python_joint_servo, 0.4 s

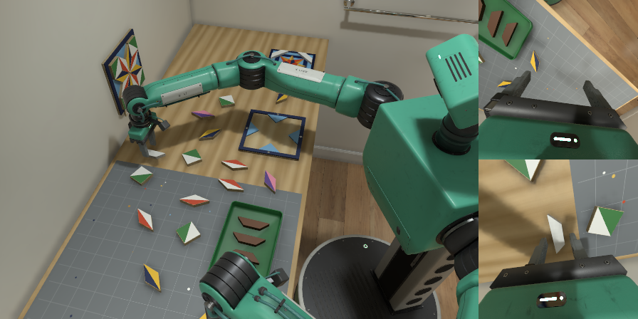R joints 90 42 -93 52 -88 88 -140, 755 -455 39, 0 0 -100, 50 87 0, 46. L joints 110 42 -95 93 105 -97 52, 610 228 211, 0 0 -100, 0 100 0, 110. Torso joints 543. Base. Camera 645 460 975, -14 -64 -76, -97 22 -1
right.servo_j([1.575, 0.725, -1.623, 0.903, -1.537, 1.528, -2.447])
right.gripper.move(0.046)
left.servo_j([1.926, 0.734, -1.666, 1.629, 1.841, -1.697, 0.900])
left.gripper.move(0.110)
torso.move(0.543)
base.move(0.000, 0.000, 0.000)

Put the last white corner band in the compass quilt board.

right.servo_j([1.547, 0.725, -1.624, 0.906, -1.541, 1.500, -2.443])
